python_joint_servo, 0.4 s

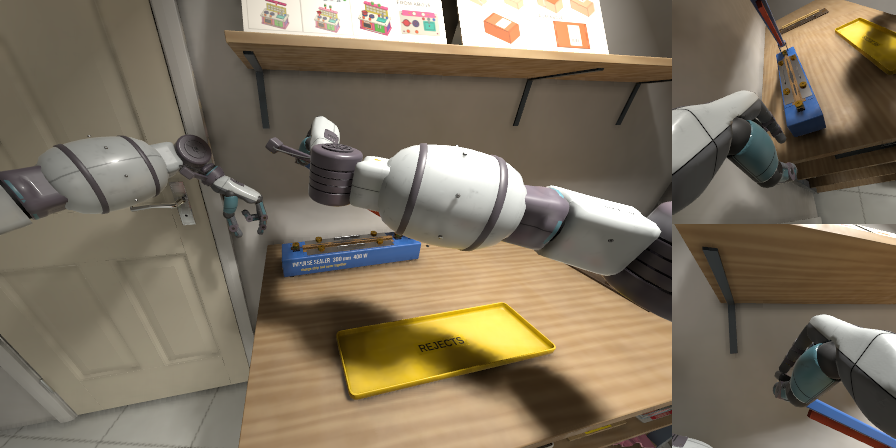R joints 128 18 -82 105 3 -65 120, 826 246 363, 63 65 -41, 68 -22 70, 8, tips 21 36 153, 24 73 154, 9 56 79. L joints -45 115 87 81 120 -71 -38, 790 424 132, -12 -5 -99, -60 80 3, 24, tips 21 -28 153, 22 -89 155, 9 -55 93. Torso joints 287. Base. Head 14 26. Camera 265 22 447, 87 22 -44, 24 -97 0
right.servo_j([2.235, 0.311, -1.426, 1.840, 0.045, -1.129, 2.089])
right.gripper.move(0.008)
right.move_thumb(0.021, 0.036, 0.153)
right.move_index(0.024, 0.073, 0.154)
right.move_middle(0.009, 0.056, 0.079)
left.servo_j([-0.786, 2.012, 1.513, 1.412, 2.094, -1.243, -0.657])
left.gripper.move(0.024)
left.move_thumb(0.021, -0.028, 0.153)
left.move_index(0.022, -0.089, 0.155)
left.move_middle(0.009, -0.055, 0.093)
torso.move(0.287)
base.move(0.000, 0.000, 0.000)
head.move(0.243, 0.453)

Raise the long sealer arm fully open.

right.servo_j([2.229, 0.397, -1.288, 1.810, 0.164, -1.052, 2.187])
right.gripper.move(0.000)
right.move_thumb(0.021, 0.038, 0.153)
right.move_index(0.024, 0.072, 0.154)
right.move_middle(0.009, 0.055, 0.084)
left.servo_j([-0.788, 2.013, 1.512, 1.412, 2.093, -1.242, -0.658])
left.move_thumb(0.022, -0.028, 0.153)
left.move_index(0.022, -0.088, 0.155)
left.move_middle(0.008, -0.055, 0.093)
torso.move(0.288)
